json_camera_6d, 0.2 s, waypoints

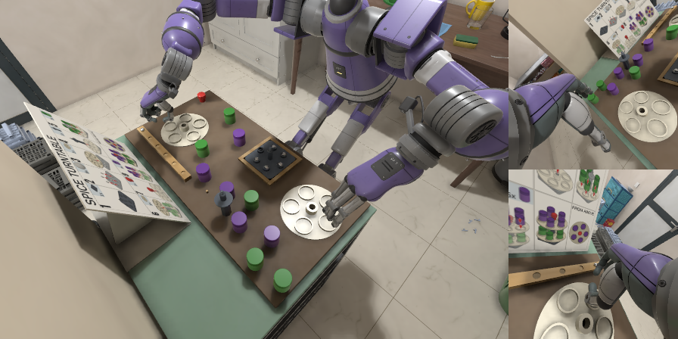R -311 -158 863, 4 62 78, -100 0 5, 9, tips 17 30 106, 18 64 108, 7 43 74, -10 41 66. L 200 63 515, 2 62 79, 93 -29 20, 96, tips 15 12 123, 21 -106 124, 4 -106 125, -13 -107 122. Base. Camera 652, -3 -62 -79
{"right": {"position": [-0.311, -0.158, 0.863], "rotation": [-0.035, 0.785, -0.618, -0.999, -0.005, 0.051], "gripper": 0.009, "thumb": [0.017, 0.030, 0.106], "index": [0.018, 0.064, 0.108], "middle": [0.007, 0.043, 0.074], "ring": [-0.010, 0.041, 0.066]}, "left": {"position": [0.200, 0.063, 0.515], "rotation": [-0.357, -0.729, 0.584, 0.934, -0.293, 0.205], "gripper": 0.096, "thumb": [0.015, 0.012, 0.123], "index": [0.021, -0.106, 0.124], "middle": [0.004, -0.106, 0.125], "ring": [-0.013, -0.107, 0.122]}, "base": [0.000, 0.000, 0.000]}

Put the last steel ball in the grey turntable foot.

{"right": {"position": [-0.360, -0.163, 0.873], "rotation": [-0.096, 0.783, -0.614, -0.995, -0.060, 0.079], "gripper": 0.009, "thumb": [0.017, 0.030, 0.106], "index": [0.018, 0.064, 0.107], "middle": [0.007, 0.043, 0.074], "ring": [-0.010, 0.041, 0.066]}, "left": {"position": [0.200, 0.064, 0.515], "rotation": [-0.357, -0.729, 0.584, 0.934, -0.294, 0.204], "gripper": 0.096, "thumb": [0.015, 0.012, 0.123], "index": [0.021, -0.106, 0.124], "middle": [0.004, -0.106, 0.125], "ring": [-0.013, -0.107, 0.122]}, "base": [0.000, 0.000, 0.000]}
